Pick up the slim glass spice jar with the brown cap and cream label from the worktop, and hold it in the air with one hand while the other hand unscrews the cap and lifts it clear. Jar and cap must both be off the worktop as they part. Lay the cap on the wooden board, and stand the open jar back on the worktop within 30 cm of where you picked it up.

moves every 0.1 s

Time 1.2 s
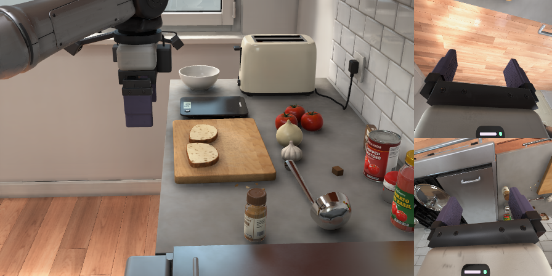C524 R475570433500600500496500600094e424538370 L459595534500600500504500400094e404561594

hold
R502504503505501499500 L502500498
R504509508513502498500 L506500495500501500500
R507516513521503498500 L511500491
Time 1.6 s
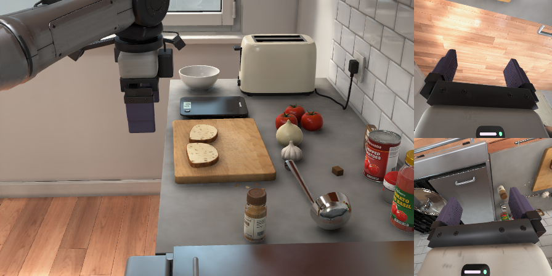C524 R476573435502599512498488599094e424541368 L461595533500600500503500400094e405561593

R509521517529505498500 L514499488500502500500
R511524520534508499500 L516499487500502500500
R512525521536510500500 L517499486500502500500
R513526521537512501500e495546479 L518500485500502500500
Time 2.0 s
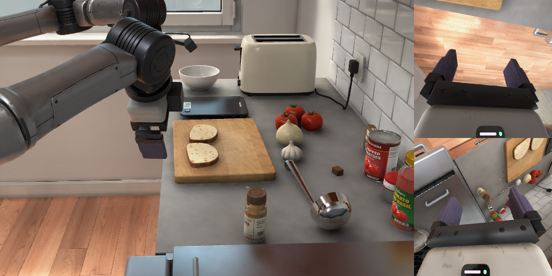C524 R481583443507582557509443582094e424557359 L468595527500600500500500400094e411561586

R513525521537514502500e494546483 L519500485500502500500
R514524520536516504500 L519500485500502499500
R514524518535517506500 L518499485500502499500
R514523517534518507500 L518497485500502500500
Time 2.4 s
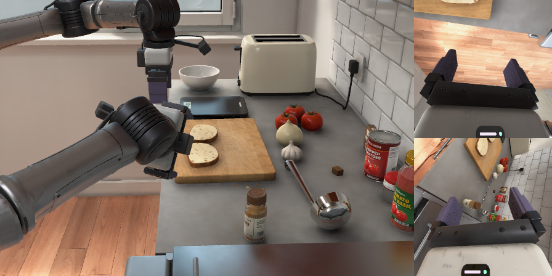C524 R487593452520545587528412539094e421577354 L475594521500600500497500400094e417561578

R515524515534519508500 L518499485500502500500
R515523514533520509500 L518500485500502500500
R515524513532521510500 L518500485500502500500
R516523512531521511500 L518500485500502499500
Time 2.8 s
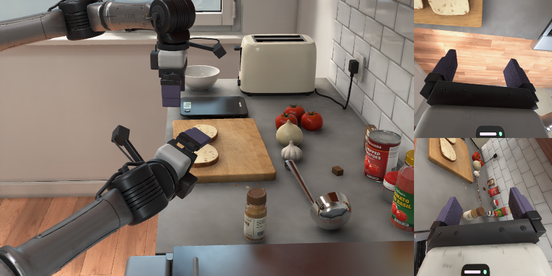C524 R493603457543507590544411486094e418600356 L483594514499600500494500400094e423560569

R516523511531522512500 L518499486500502499500
R515524509530523513500 L518499486500502500500
R515524508529523514476 L518499485500502500500
R516524506528523515500e479556547 L518499485500502499500
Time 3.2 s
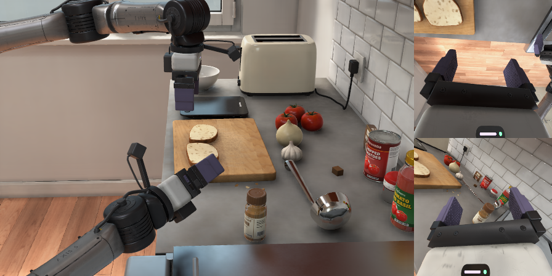C524 R500613461571484569547438437094e412625368 L491594508500600500491500400094e427560559

R516525505527524516500e478551554 L518499485500502499500
R515526504526525517500e479542557 L518500486500502500500
R515527504525526517500e483534559 L518500485500502500500
R515525502522525517500e487524557 L517499485500502499500
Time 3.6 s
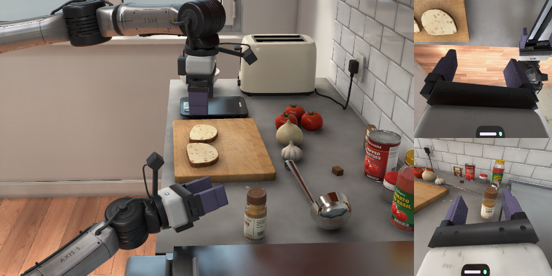C524 R507623462593485533529476407070e404642391 L499594502499600500488500401094e431559548

R514524501519523516500e491515552 L516499487500502499500
R511520500515520514500 L513499489
R508515500511515511500 L510499492500501500500
R505509500506509507500 L506499495
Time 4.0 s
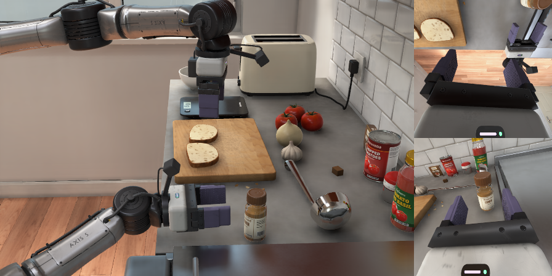C524 R511631462600499506506499400070e401646409 L504593498500600500486500401094e433558537

R502504500502504503500
hold
hold
R508507500
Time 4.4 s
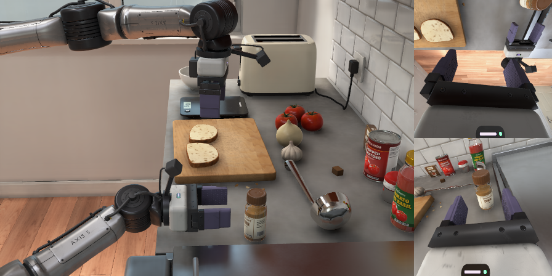C524 R512632462600500504504500400070e401646411 L504593497500600500486500401094e433558536

R516513500
R525513501
R529509502
R528505501
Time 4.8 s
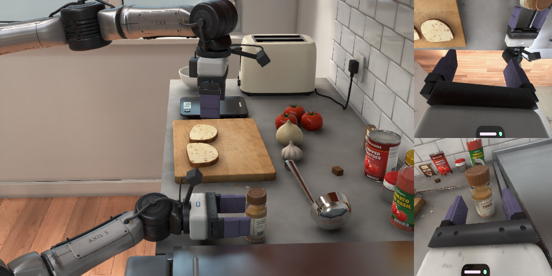C524 R522637462600500504504500400070e406642416 L504593497500600500486500401094e433558536

R525502501
R519501500
R500501500500500500500
hold
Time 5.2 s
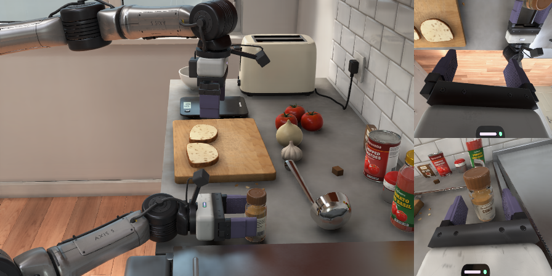C524 R524637463600500504504500400070e409639417 L504593497500600500486500401094e433558536

hold
hold
hold
R503500499500505501500
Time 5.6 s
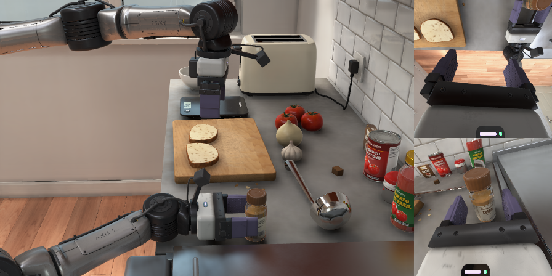C524 R524637462600500504504500400070e409639417 L504593497500600500486500401094e433558536

R507500498500510502500
R509500500500512503500
R509500499500512503500
R509500498501512503500
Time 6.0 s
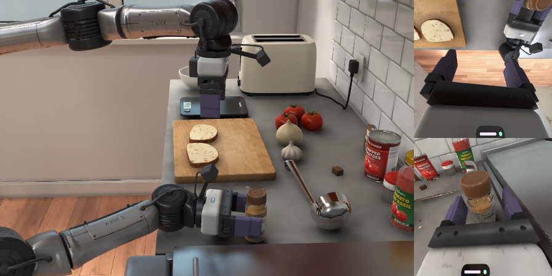C524 R528637462599504487487500401070e412635425 L504593497500600500486500401094e433558536

R508501497501511503500
R505501499500507502500
R501500500
hold
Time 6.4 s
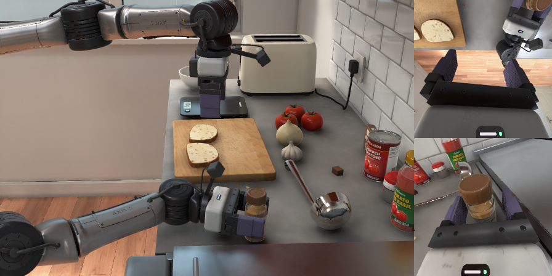C524 R530637461597506478478500402070e415630430 L504593497500600500486500401094e433558536

R499500500500500500460
R500500500500500500460
R501500500500500500460
R500500500500500500460
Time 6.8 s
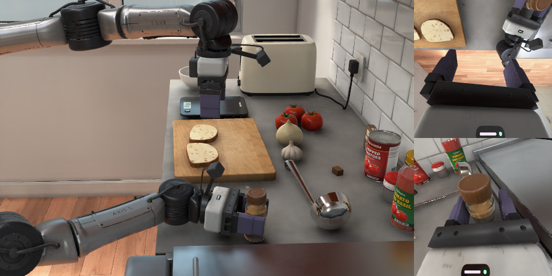C524 R530637461597506478478500402053e415630430 L504593497500600500486500401094e433558536

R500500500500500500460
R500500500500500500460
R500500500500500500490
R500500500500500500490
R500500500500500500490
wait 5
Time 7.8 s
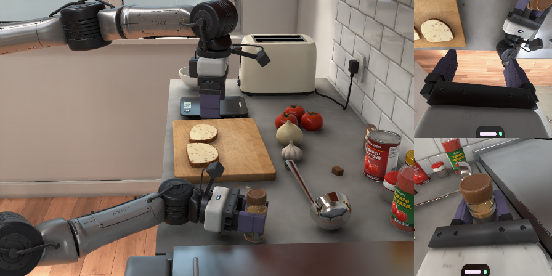C524 R530637461597506478478500402042e414630430 L504593497500600500486500401094e433558536

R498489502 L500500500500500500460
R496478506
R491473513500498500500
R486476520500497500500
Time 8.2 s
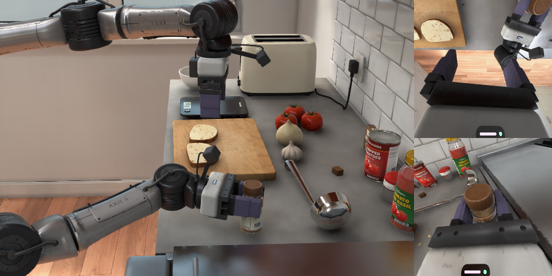C524 R527629465598506480480500402043e413631430 L504593497500600500486500401091e433558536

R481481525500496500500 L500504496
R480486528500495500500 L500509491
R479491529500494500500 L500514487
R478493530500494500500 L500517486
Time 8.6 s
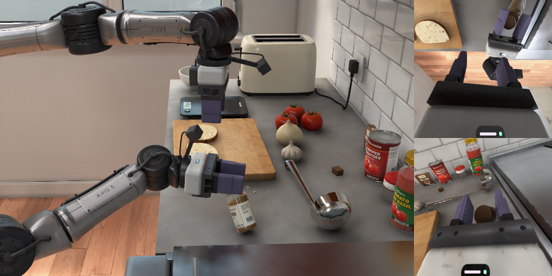C524 R518623477599506487487500401044e409635434 L504597493500600500487500401055e433560534

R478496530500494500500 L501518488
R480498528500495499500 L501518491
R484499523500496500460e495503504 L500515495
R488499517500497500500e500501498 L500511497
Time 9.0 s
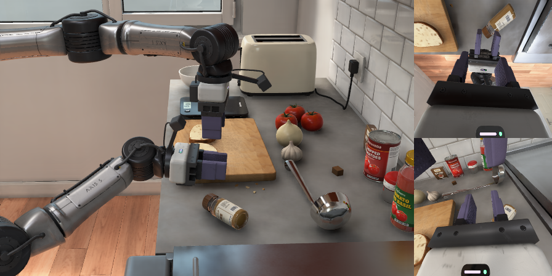C524 R510622488600506494494500400032e405637437 L504604490500600500486500401054e434564531

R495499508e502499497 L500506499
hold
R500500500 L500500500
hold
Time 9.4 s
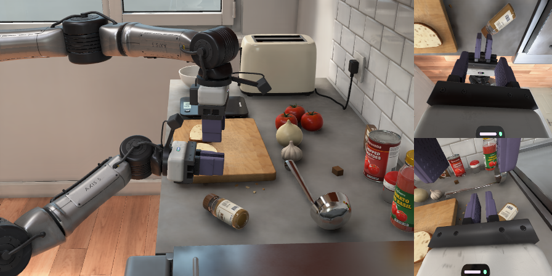C524 R509622489600506495495500400009e406637436 L504605490500600500486500401054e434565531

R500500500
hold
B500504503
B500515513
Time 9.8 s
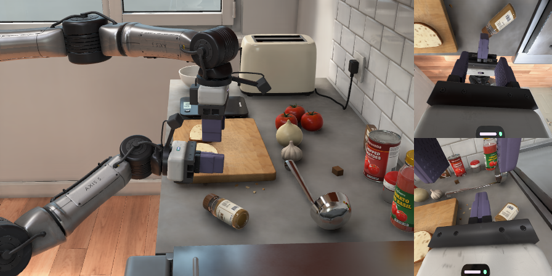C524 R509622490600506496496499400000e406637437 L504605491500600499487499401054e434565532

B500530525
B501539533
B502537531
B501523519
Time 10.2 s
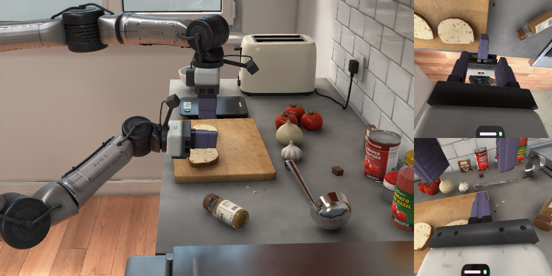C524 R506622523600506504504500400000e408637457 L501605523500600500496500400054e427565554

hold
hold
hold
hold
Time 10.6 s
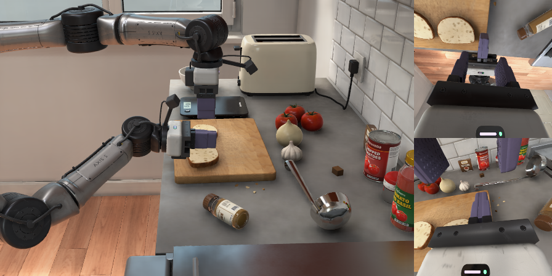C524 R506622521600506504504500400000e408637459 L501605521500600499496499400054e427565556

hold
hold
hold
hold
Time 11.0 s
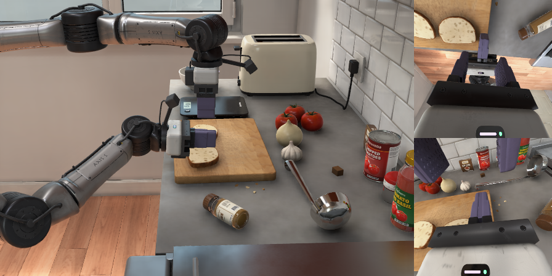C524 R506622522600506504504500400000e408637459 L500605522500600500496500400054e426565557

hold
hold
R500500500500500500540 L500495501
R500500499500499499540 L500489503
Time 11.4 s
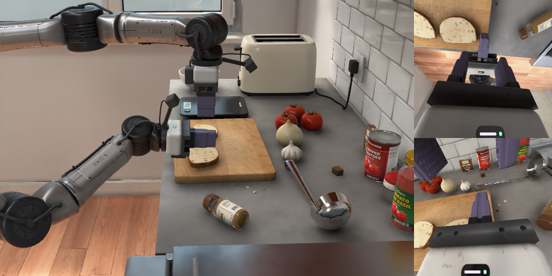C524 R506622522600506505505500400000e408637460 L500604522500600500496500400054e426564557

R501498497498495495540 L499484506
R502496494495490489540 L498482509
R503494489491484484540 L497481513
R502493487487479481540 L496483516
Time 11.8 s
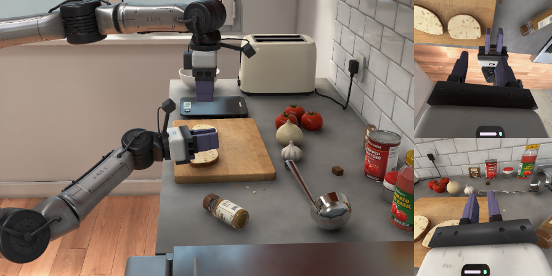C524 R507620519597490522521488403024e410639450 L499596527500600500496500400054e426561560

R502494487483475481540 L496487517
R501495487479474482540 L496490517
R501497486477474484532 L496494514
R501499486475474486500 L497497511
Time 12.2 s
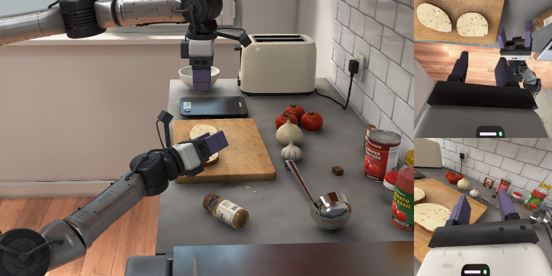C524 R507619513578481560546453425060e417636426 L498593533500600500496500400054e424558566

R500501486473475489500
R501502485471476491500 L500500502
R501503483469477494500
R501505481468478497500
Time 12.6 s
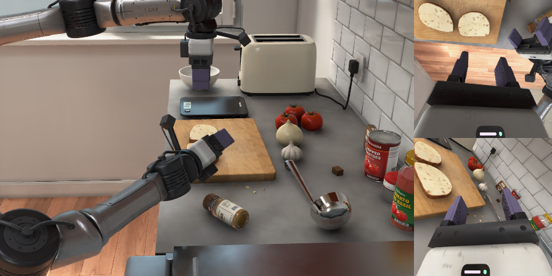C524 R507620507551505586558424470070e430616407 L497593535500600500496500400054e423558567

R502506480467480499500e525431479
R502508479466483501500e520437491
R502509478464485504500
R502510477463488506500
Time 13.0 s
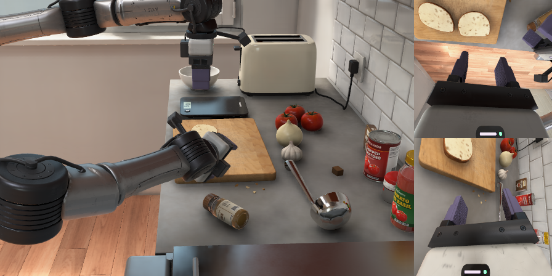C524 R507624498529550582561425525070e438590401 L497593535500600500496500400054e423558567

R503509477463490507500
R503509477463493508500
R502509476463496509500
R502509476463499510500
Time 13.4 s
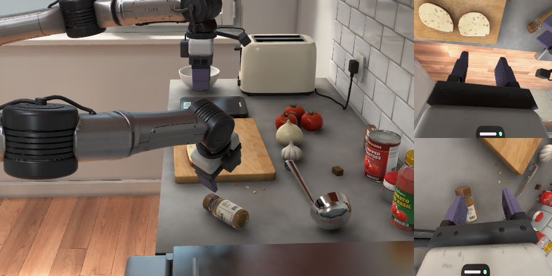C524 R509628487514588546565457563070e442572411 L497593535500600500496500400054e423558567

R502508478466502510500
R501507482470504509500
R500506486477505507500
R500504491483505505500
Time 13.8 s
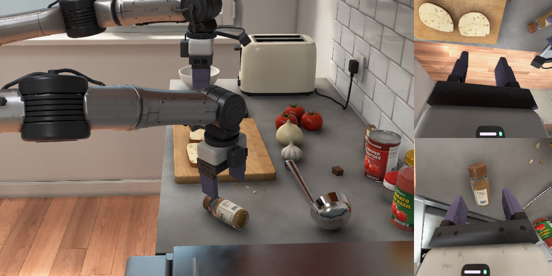C524 R509630479504600508572491569070e444566426 L497593535500600500496500400054e423558567

R499502496491503502500
R499501500
hold
hold
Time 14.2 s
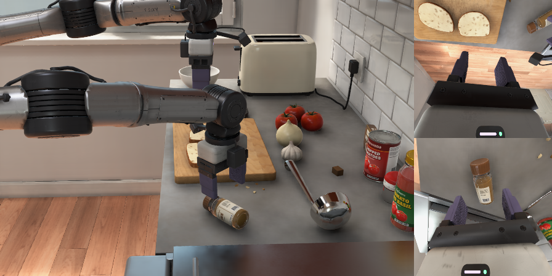C524 R509631478504600503573495568070e443566430 L497593534500600500496500400054e423558567

hold
hold
R500511501
R501522501500501500500
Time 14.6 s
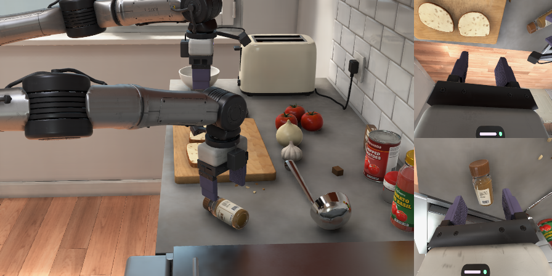C524 R509634479504600503573495568070e444567430 L498593534500600500496500400054e423558567

R500529501
R500529501500501500500
R501526501
R501522501
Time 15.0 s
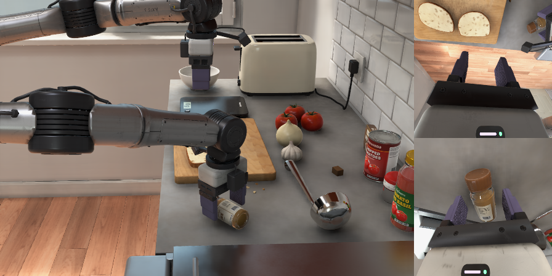C524 R510645479503600503574496567070e443575433 L497593535500600500496500400054e423558567

R501517501
R500512501
R500506500
hold
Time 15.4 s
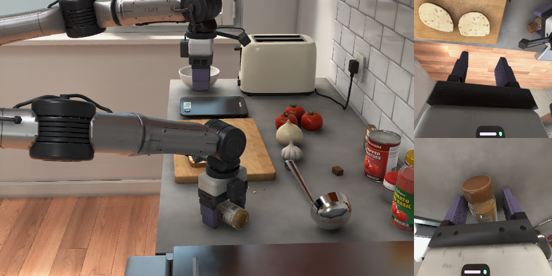C524 R510649479504600503574495567070e443579435 L497593535500600500496500400054e423558567

hold
R500500500500500500460
R500500500500500500460
R500500500500500500460
R500500500500500500460
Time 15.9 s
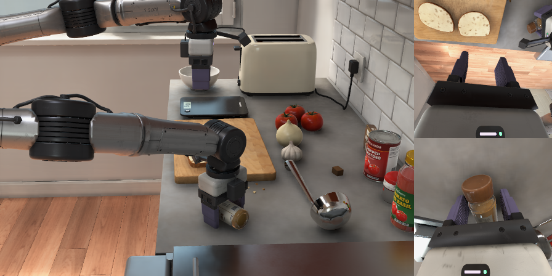C524 R510649479504600503574495567058e443579435 L497593535500600500496500400054e423558567

R500500500500500500460
R500500500500500500460
R500500500500500500460
R500500500500500500490
R500500500500500500490
R500500500500500500490
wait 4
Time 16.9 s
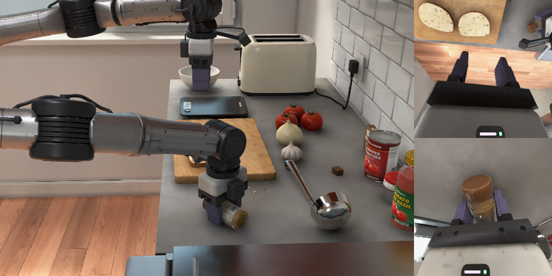C524 R510649479504600503574495567042e443579435 L497593535500600500496500400054e423558567

R500493500
R501486500501500500500
R502482502509501498500e501484480
R501482504519501495500
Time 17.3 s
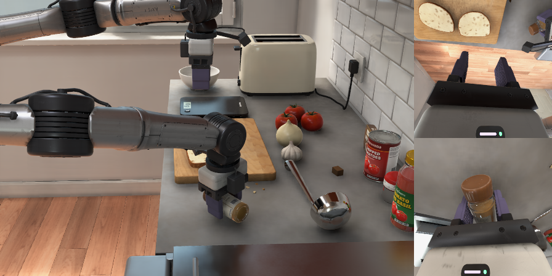C524 R510644480506599512574488566042e443576432 L497593535500600500496500400054e423558567

R500483504526503494500
R500483506530506493500
R500484508532508493500
R499483509532510494500
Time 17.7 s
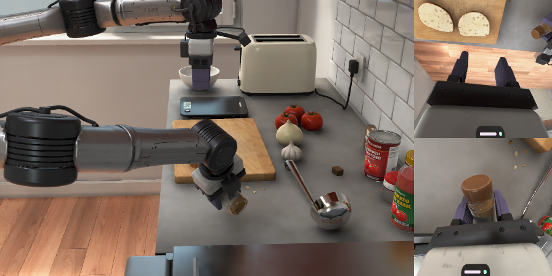C524 R510637483518584550577456547042e442575411 L497593535500600500496500400054e423558567

R499483509531512494500
R498483509531513495500
R497484509531514496500
R496485509530515497500
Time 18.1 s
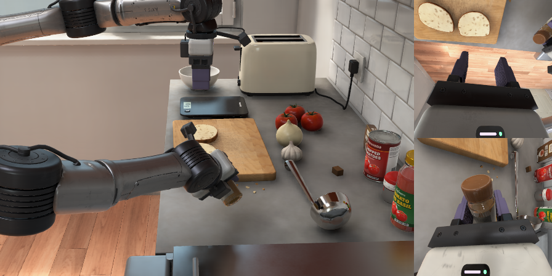C524 R509630487536554576578438507042e438583396 L497593535500600500496500400054e423558567

R495486510529516499500
R495487511529517500500
R494488511528518501500 L500500500
R493489511527519503500e500502501 L500500498
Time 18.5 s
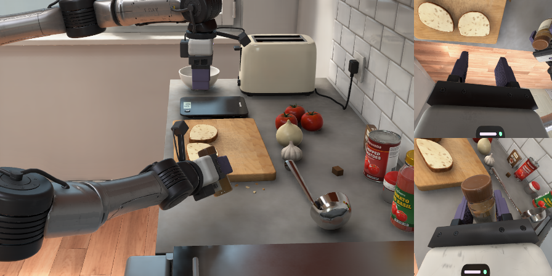C524 R506625491556521580575445462042e435589391 L497593534500600500496500400054e423558567

R494490511526520504500e501506506 L500501490500501500500
R494493510525521505500 L500502481500502500500
R493495509524522507500 L499503471500503500500
R492496508523522508500 L499505463500503500500
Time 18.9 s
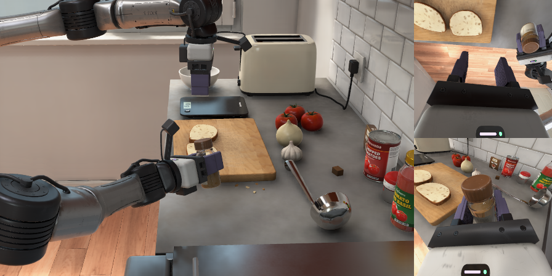C524 R504622496578501563561473425042e436594395 L497594525500600500493500400054e425559563

R493497508520521509500 L499507457500504500500
R493498508516519509500 L499508455500504500500
R495499506512515507500 L499510457500504500500
R496500504509511505500 L499512461500504499500
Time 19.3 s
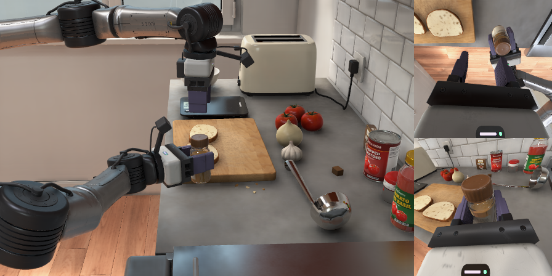C524 R501622498591499541541497409042e436601403 L497598507500600500487500401054e427560550

R498500502505506503500 L499515467500504499500
L500516475500503500500
L500517484500502500500
L500514492
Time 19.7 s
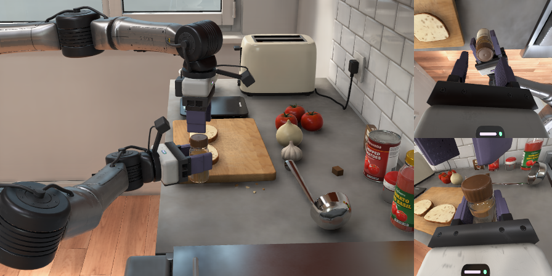C524 R501622498592500538538500408042e436603405 L496605497500600500483500401054e428564541

L500509497500501500500
hold
hold
hold
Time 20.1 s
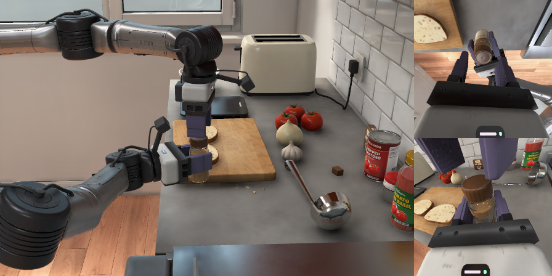C524 R501622499592500538538500408042e436603405 L496606497500600500482500402054e428565541

L500509501
L500517500
L499519500
L500514499
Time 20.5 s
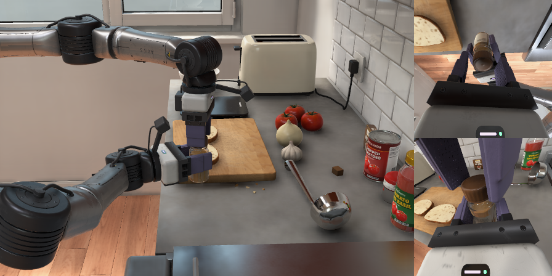C524 R501622499592500538538500408042e436603405 L496612497500600500482500402054e428568541

L500508500
hold
L500500500
L500500500500500500460
L500500500500500500460
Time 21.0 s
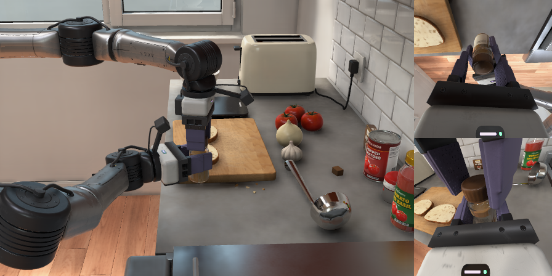C524 R501622499592500538538500408042e436603405 L496614497500600500482500402054e428569542

L500500500500500500460
L501500500500500500460
L501500500500500500460
L500500500500500500490
